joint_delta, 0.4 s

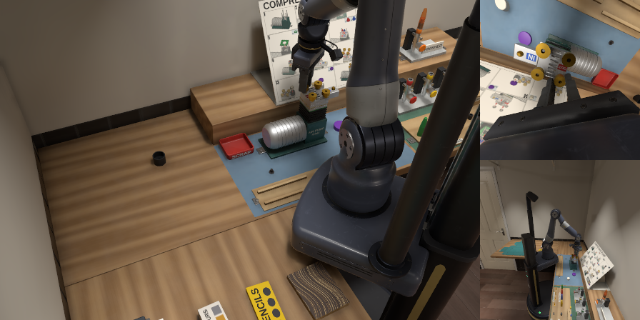R joints 46 20 107 0 52 136, 300 -251 184, 1 0 -100, 4 100 0, 22. Torso joints 581. Base. Camera -30 794 964, 32 -63 -71, -89 -46 1

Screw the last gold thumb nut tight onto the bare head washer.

R501498501503501809508 B500500500
